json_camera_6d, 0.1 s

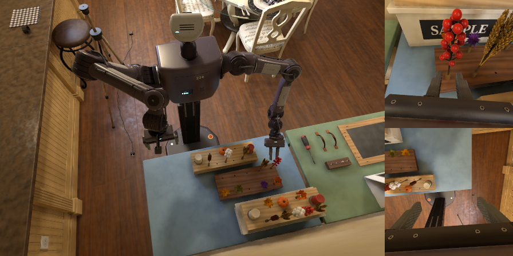R -127 69 991, 3 46 89, -98 18 -7, 110. L 503 186 1427, 0 99 14, -100 0 3, 26. Base. Camera 1486, -3 -46 -89
{"right": {"position": [-0.127, 0.069, 0.991], "rotation": [0.194, 0.871, -0.451, -0.981, 0.184, -0.067], "gripper": 0.110}, "left": {"position": [0.503, 0.186, 1.427], "rotation": [-0.026, 0.136, -0.990, -1.000, 0.001, 0.027], "gripper": 0.026}, "base": [0.000, 0.000, 0.000]}

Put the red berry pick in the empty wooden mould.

{"right": {"position": [-0.127, 0.070, 0.991], "rotation": [0.194, 0.871, -0.451, -0.981, 0.185, -0.066], "gripper": 0.110}, "left": {"position": [0.503, 0.192, 1.429], "rotation": [-0.026, 0.137, -0.990, -1.000, 0.001, 0.027], "gripper": 0.026}, "base": [0.000, 0.000, 0.000]}
